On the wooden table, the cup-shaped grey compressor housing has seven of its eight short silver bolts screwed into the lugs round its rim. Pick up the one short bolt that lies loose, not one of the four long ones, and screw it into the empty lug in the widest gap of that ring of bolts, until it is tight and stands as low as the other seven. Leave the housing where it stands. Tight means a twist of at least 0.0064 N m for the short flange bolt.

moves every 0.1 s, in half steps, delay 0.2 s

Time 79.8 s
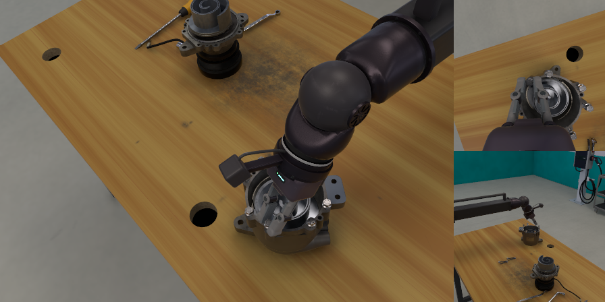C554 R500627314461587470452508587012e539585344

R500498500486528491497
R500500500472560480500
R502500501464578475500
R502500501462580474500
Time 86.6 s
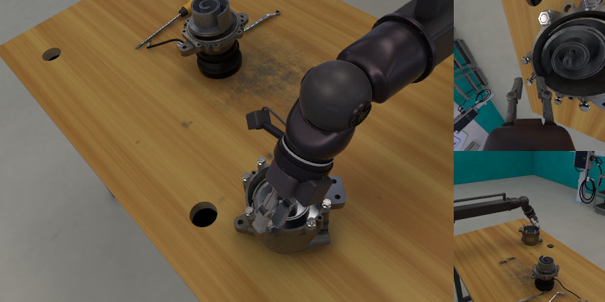C554 R500627314460587470562549561022e539585344

R500500500537418528500
R502500501537416528500
R500500500537416528500
R500500500538418529500
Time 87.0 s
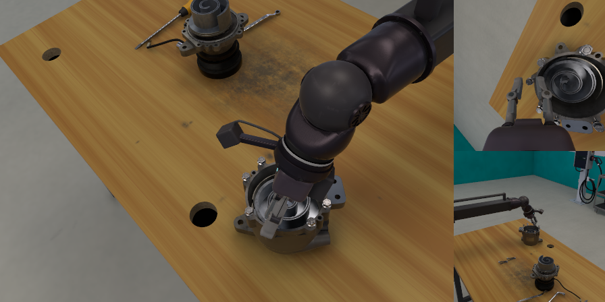C554 R500627314460587470502533594022e539585344

R500500500533428526500
R500500500519458515500
hold
hold
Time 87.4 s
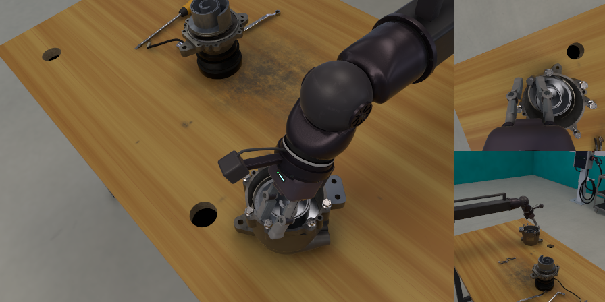C554 R500627314460587470452508587022e539585344

hold
R499502502
R499504502
R500504500
hold
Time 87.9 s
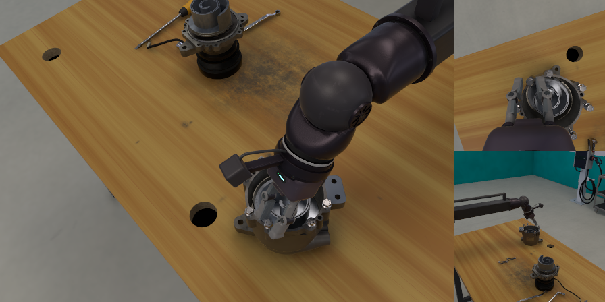C554 R500627314460587470452508587022e539585344

hold
hold
R500502500500500500488
hold
hold
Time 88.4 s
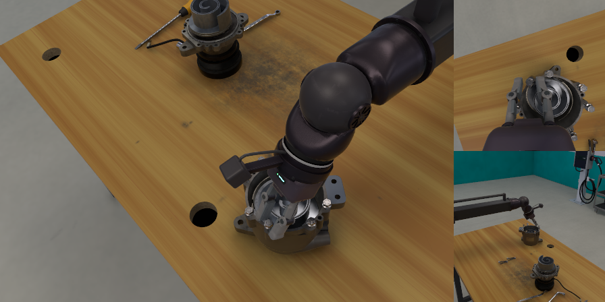C554 R500628314460587471452508587022e539585344

hold
R502498501500500500497
hold
R502498501490518494500
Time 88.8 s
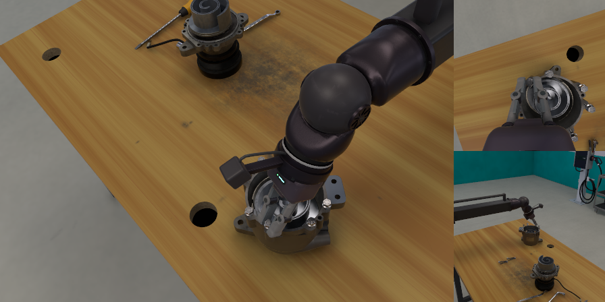C554 R500628314460587471452508587012e539586344

R502498501476552482500
R502498501467574474500
R500500500465580473500
R499500502463580472500
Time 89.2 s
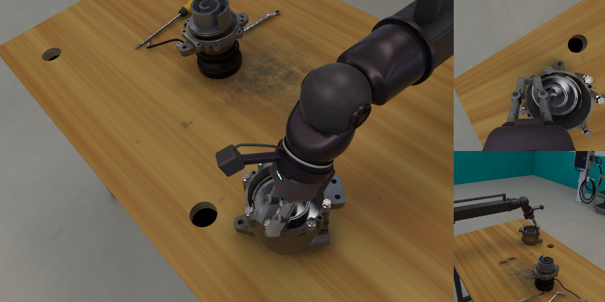C554 R500628314460587470484525595012e539585344

R499500502462582474500
R499500502463582472500
R500500504463582472500
R500500504463580472500
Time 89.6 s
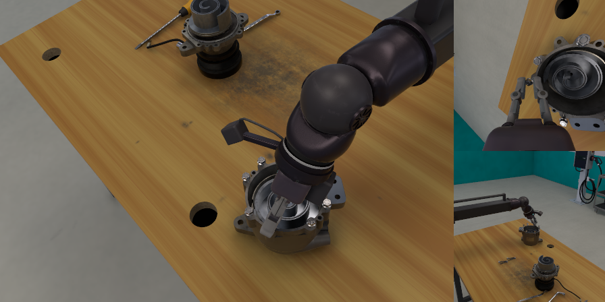C554 R500628313460587470547547575012e539586344

R500500504463580472500
R500500504463582472500
R502500504463582472500
R502500504463582472500
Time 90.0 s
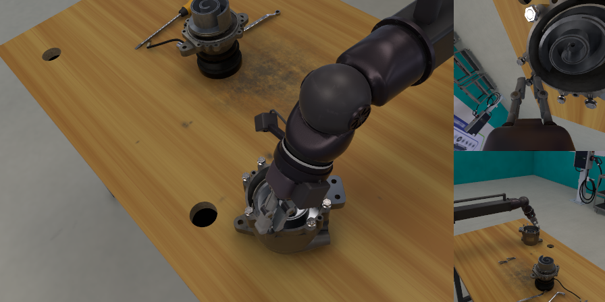C554 R500628313460587470587546518012e539586344

R502500504463582472500
R502500504463580472500
R501500503463580472500
R501500503463580472500
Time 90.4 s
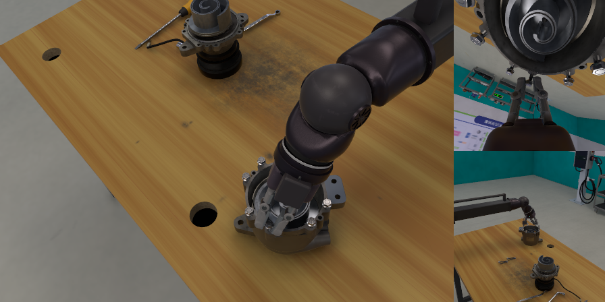C554 R500628313460587470585523453012e539586344

R502498501463582472500
R502498501463582472500
R502500501463582472500
R499500502462580474500
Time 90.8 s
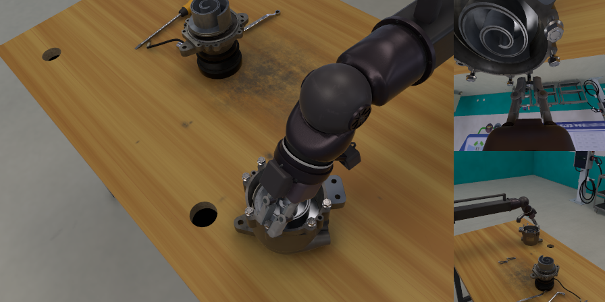C554 R500628314460587471535485407012e539585344

R499500502462580474500
R499500502462580474500
R499500502463582472500
R499498502463582472500
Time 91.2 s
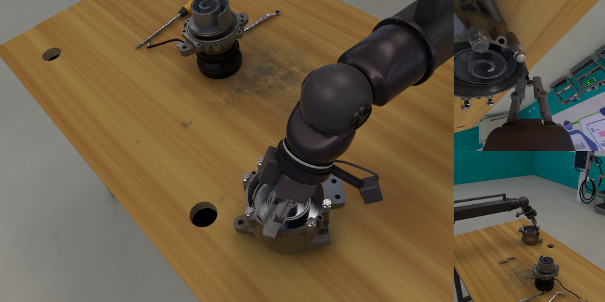C554 R500628313460587470479460411012e539586344

R500498504463580472500
R500500504462580474500
R500500504462582474500
R501500503463582472500
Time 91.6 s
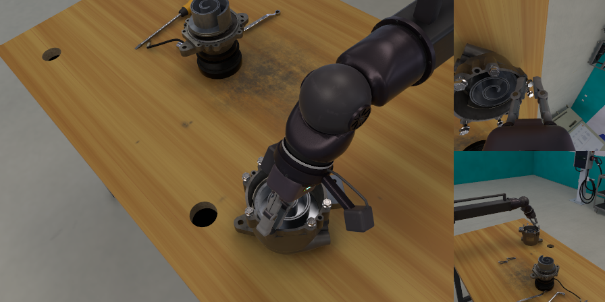C554 R500628313460587470426451454012e539585344

R501500503463582472500
R502500504463582472500
R502498504463582472500
R502498504463580472500
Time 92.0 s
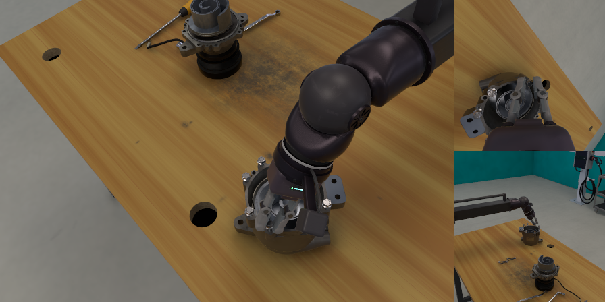C554 R500628313460587470409465520012e539586344

R502498501465576473500
R502500501477550483500
R502500501492520495510
hold
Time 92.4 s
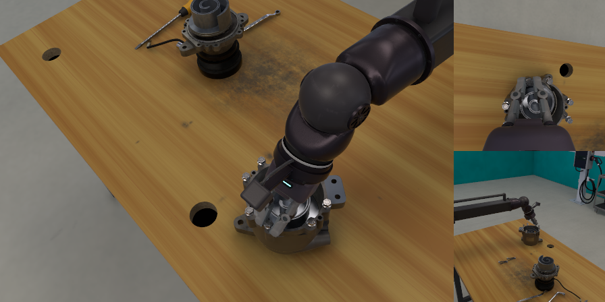C554 R500628314460587471428491569011e539585344

hold
hold
R498500499502494501500
R500500500512468510500
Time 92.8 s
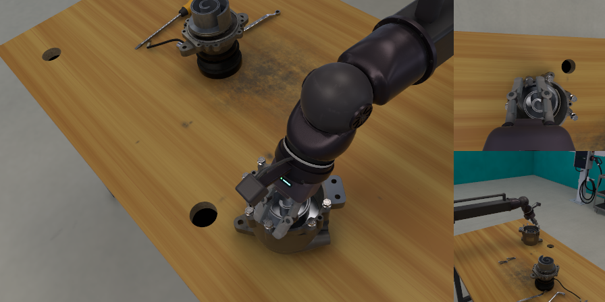C554 R500628314460587471429491570022e539585344

R499500502529436521500
R499500502537420528500
R500500500537418528500
R500500500538418526500
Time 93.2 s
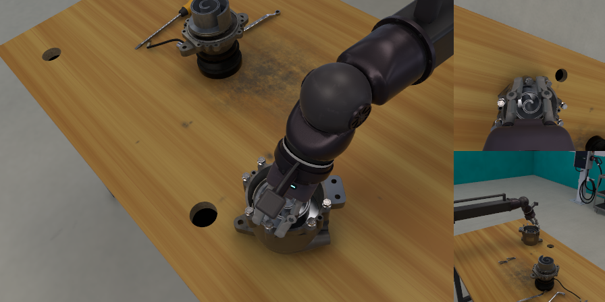C554 R500628314460587470411471534022e539585344

R500500500538418526500
R500500500537418528500
R500498500537418528500
R500500500537418528500
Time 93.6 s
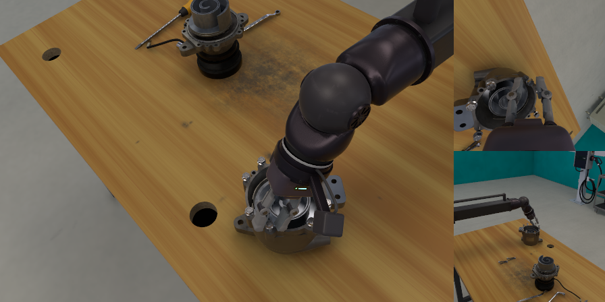C554 R500628314460587470419452467022e539585344

R500500500538416529500
R500500500538416529500
R500500500538418526500
R499500502538418526500
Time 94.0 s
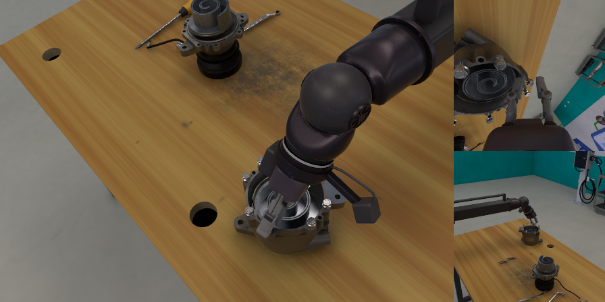C554 R500628314460587470468456416022e539585344

R499500502537418528500
R500498500537418528500
R500500500538418529500
R500500500538418529500
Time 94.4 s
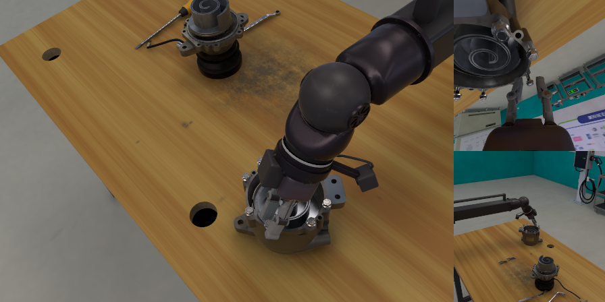C554 R500628314460587470532483407022e539585344

R500500500538418526500
R500500500538418526500
R500500500537418528500
R500498500537416528500
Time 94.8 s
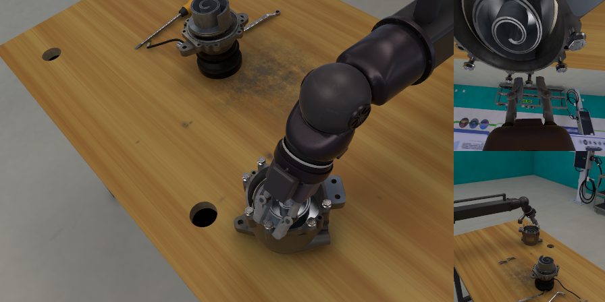C554 R500628314460587470581518444022e539585344

R500498500538416529500
R499500502538418529500
R502500501538418526500
R500500500538418526500
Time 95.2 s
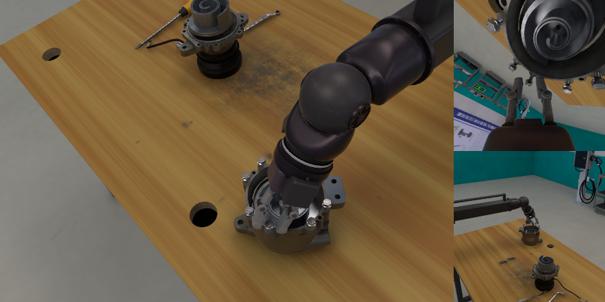C554 R500628314460587470589544509022e539585344

R500498500537418528500
R500498500537418528500
R500498500537418528500
R499500502538416529500
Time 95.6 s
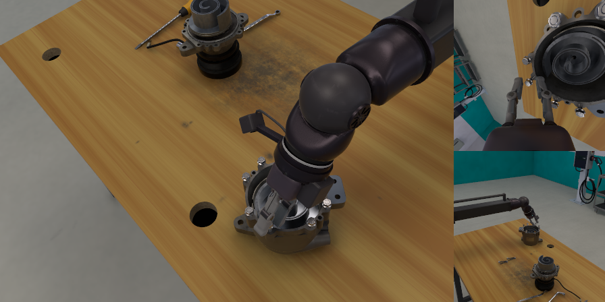C554 R500628314460587470553548569022e539585344

R499500502538418529500
R500500500537418528500
R500500500538418526500
R500500500536422525500
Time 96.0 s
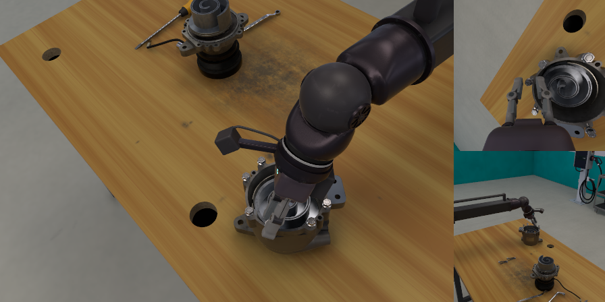C554 R500628314460587470490528595022e539585344

R500500500524448518500
hold
hold
R500498500500500500500
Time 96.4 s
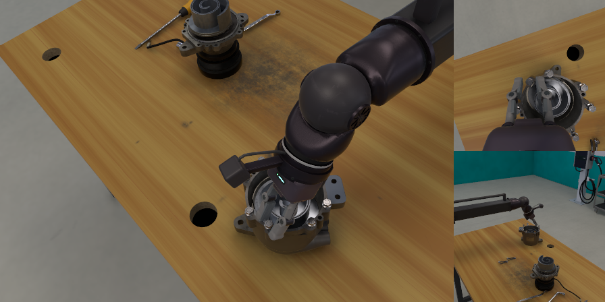C554 R500628314460587471452508588022e539585344

hold
R500500500500500500488
hold
hold
hold
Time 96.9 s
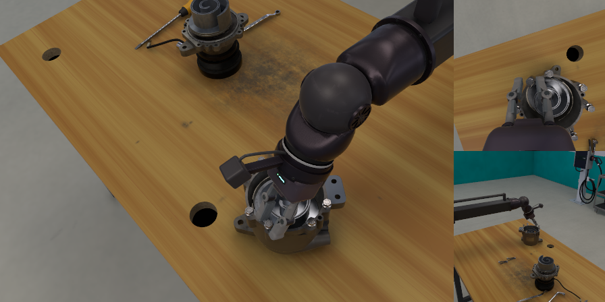C554 R500628314460587471452508588019e539585344

R500500500498504499500
R502500501485530490500
R502500501471562479497
R500500500465578473500
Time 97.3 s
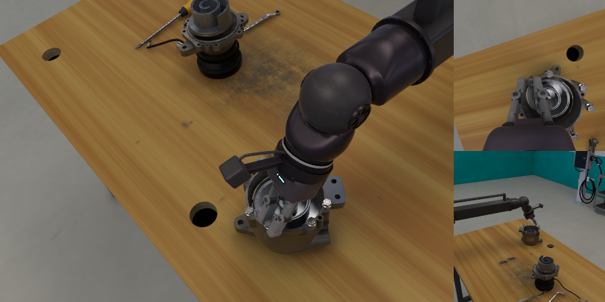C554 R500628314460587471456510589012e539585344

R500500500463582472500
R499498502462580474500
R499498502462580474500
R499498502463582472500
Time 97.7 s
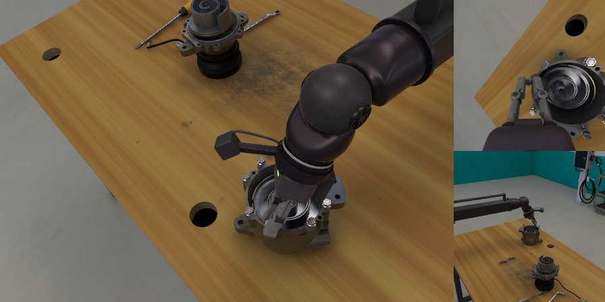C554 R500628313460587471515538591012e539586344

R501500503463582472500
R501500503463580472500
R501500503463580472500
R501500503463582472500
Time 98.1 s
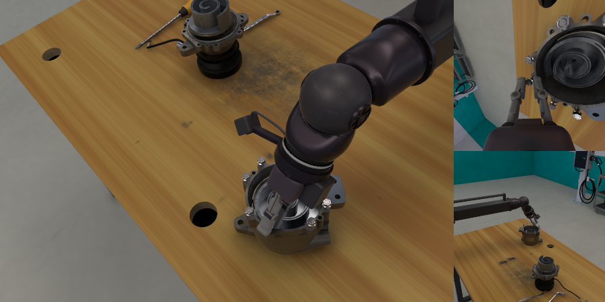C554 R500628313460587470570550551012e539586344

R501500503463582472500
R501500503463580472500
R501500503463580472500
R501500503463582472500
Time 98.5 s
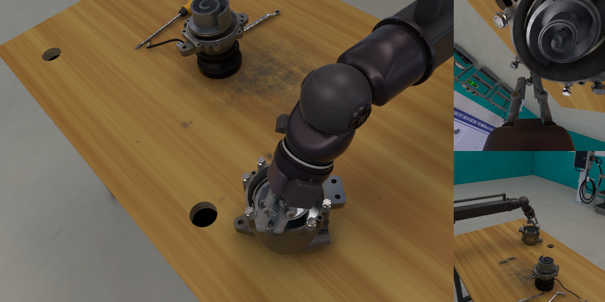C554 R500628313460587470592538486012e539586344

R501500503463582472500
R501500503463582472500
R502498501463580472500
R502498501463580472500
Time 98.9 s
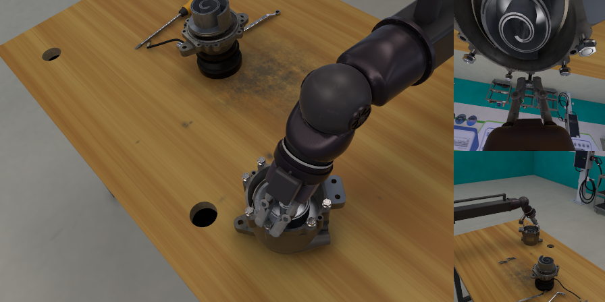C554 R500628314460587470569507428012e539586344

R502500501463582472500
R502500501462582474500
R500500500462580474500
R499498502460580473500
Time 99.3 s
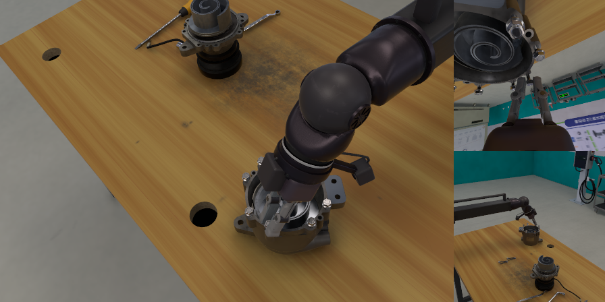C554 R500628314460587471513474404012e539585344

R499498502462582471500
R499498502463582472500
R501500503463582472500
R501500503462582474500
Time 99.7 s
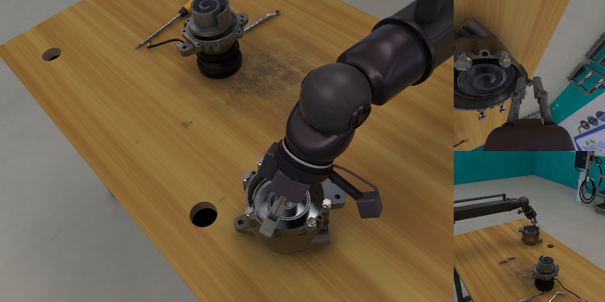C554 R500628313461587470451453427012e539585344

R501500503462580474500
R501500503463580472500
R501500503463580472500
R501500503463582472500
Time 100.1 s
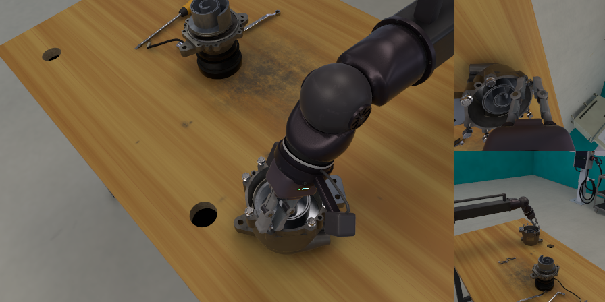C554 R500628313460587470412454484012e539586344

R501498503463582472500
R501498503463582472500
R501498503470568476500
R502500501484536488500
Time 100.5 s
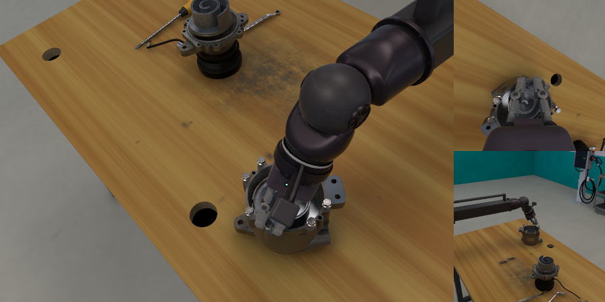C554 R500628314460587470416479550012e539585344

R502500501495510497510
hold
hold
hold
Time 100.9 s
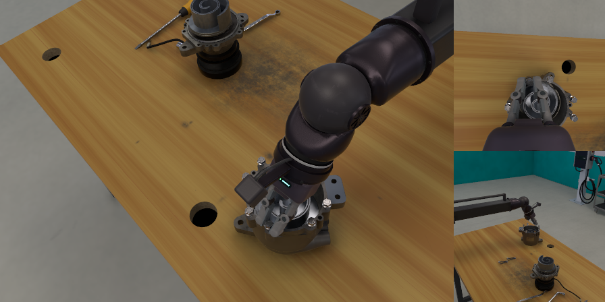C554 R500628314460587470429492570014e539586344

R500498500507488504500
R500498500521456516500
R500500500533428523500
R500500500537418528500
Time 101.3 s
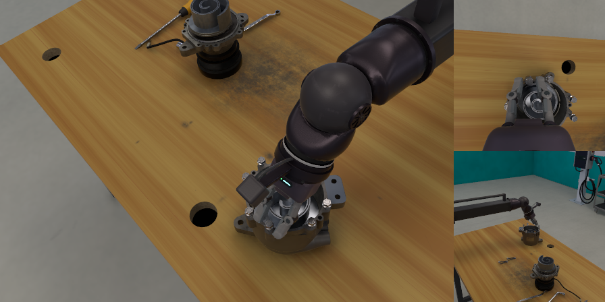C554 R500628314460587471424487564022e539585344

R497500501537418528500
R500500500537418528500
R500500500537418528500
R500500500538416529500
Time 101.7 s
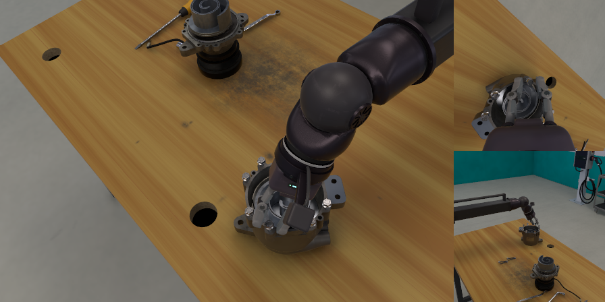C554 R500628314460587470409459503022e539585344

R500500500540416527500
R500502500538418526500
R500500500537418528500
R499500502537418528500
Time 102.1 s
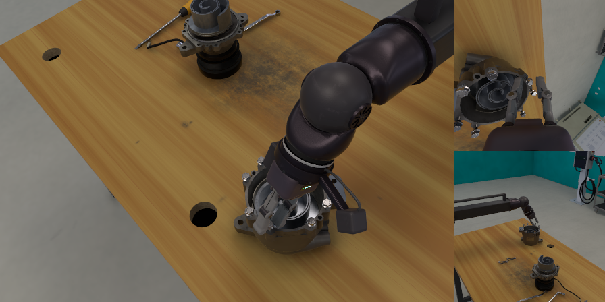C554 R500628314460587471438451438022e539585344

R499500502537418528500
R500500500537416528500
R500500500538416529500
R500500500538418529500
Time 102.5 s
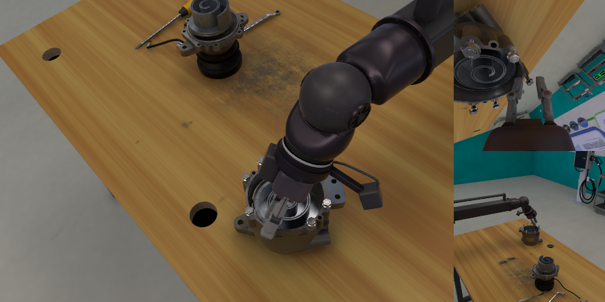C554 R500628314460587470498467406022e539585344

R500500500537418528500
R500500500538418526500
R499500502538418526500
R500500500537418528500
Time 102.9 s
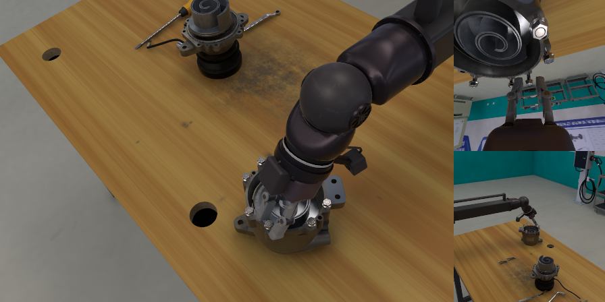C554 R500628314460587470560500420022e539585344

R500500500537418528500
R500500500538418529500
R500500500538418529500
R500500500537416528500
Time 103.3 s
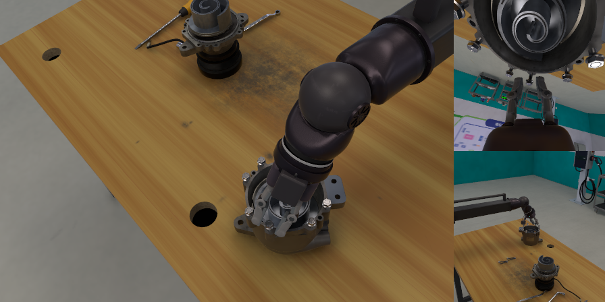C554 R500628314461587470591532473022e539585344

R500500500537416528500
R499500502537418528500
R502500501538418529500
R502500501538418529500
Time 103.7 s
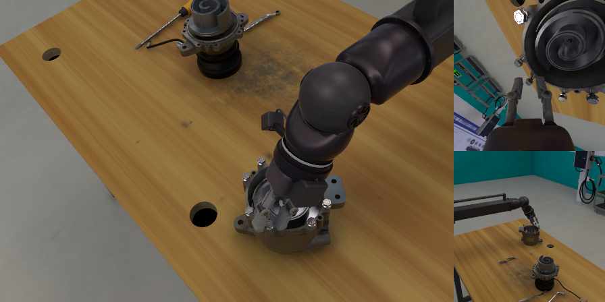C554 R500628314461587470572549548022e539585344

R500500500537418528500
R500500500537418528500
R500500500537418528500
R500500500538416529500
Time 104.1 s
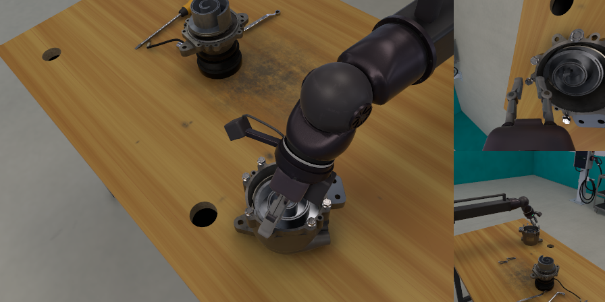C554 R500628314460587470525541588022e539585344

R499500502538418529500
R499500502531432522500
R500500500517462511500
R500500500505488503500
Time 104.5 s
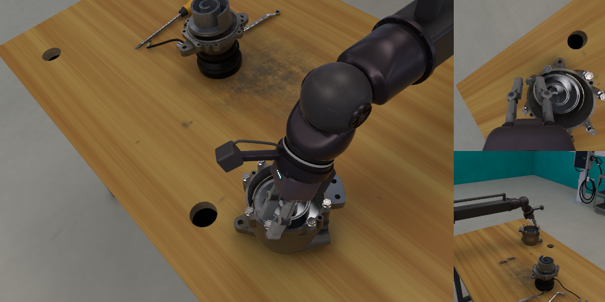C554 R500628314460587471462513591022e539585344

R500500500
hold
R500500500500500500488
hold
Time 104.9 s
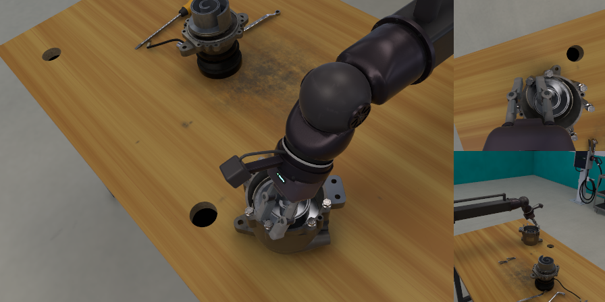C554 R500628314461587470452508587022e539585344

hold
hold
R500500500493514496500
R500500500479544484500
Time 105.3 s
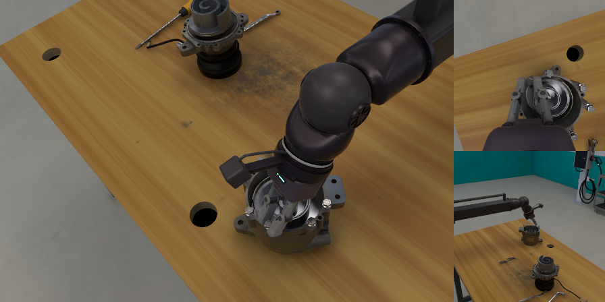C554 R500628314461587470452508587012e539585344

R500500500467570477497
R500500500464580475500
R500500500463582472500
R499500502463582472500
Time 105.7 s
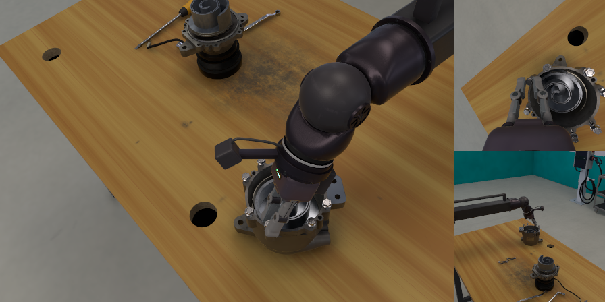C554 R500628314460587470497531595012e539586344

R499498502463580472500
R499498502462580474500
R499500502462582474500
R501500503463582472500
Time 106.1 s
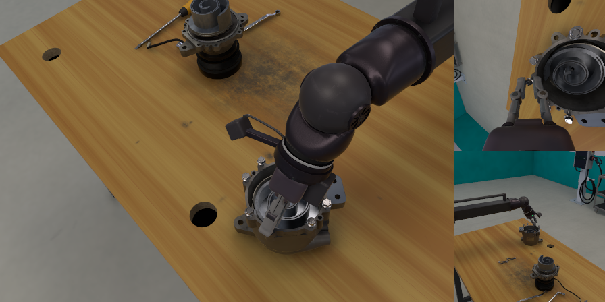C554 R500628314461587470558549566012e539585344

R501500503463582472500
R501500503463580472500
R501500503463580472500
R502500501463582472500
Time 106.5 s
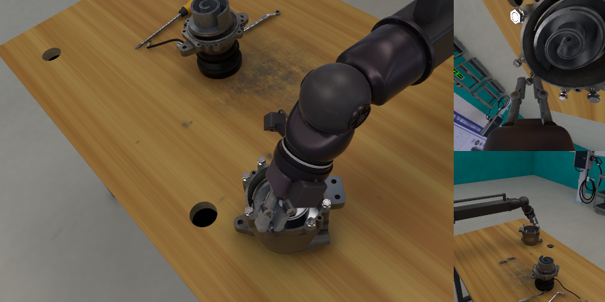C554 R500628314460587470590543505012e539585344

R502500501463582472500
R502500501463580472500
R502500501463580472500
R502500501463580472500
